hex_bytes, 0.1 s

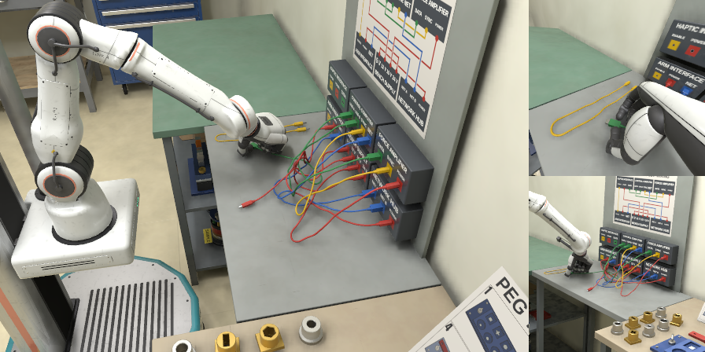R -50 778 1118, -22 92 33, 78 -4 62, 8, tips 25 46 153, 25 88 156, 9 62 105, -14 57 94, -30 55 84. Base. Camera 775, -2 62 78, 100 3 0

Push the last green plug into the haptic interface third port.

800800800800800800EFE800800800800800800800800800800800800800800800800800800
